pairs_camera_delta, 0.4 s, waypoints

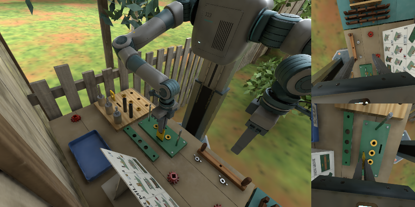R 31 135 756, -9 75 66, 73 -40 55, 7. L 286 131 479, -9 74 66, -73 40 -55, 70. Base. Camera 683, 9 -75 -66

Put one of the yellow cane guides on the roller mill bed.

R: position x=-1 y=+5 z=+4 rotation rx=+0.1 ry=-0.1 rz=+0.2 grip=-7 | L: position x=+0 y=+0 z=+0 | base forward=+0 left=+0 turn_left=+0.0
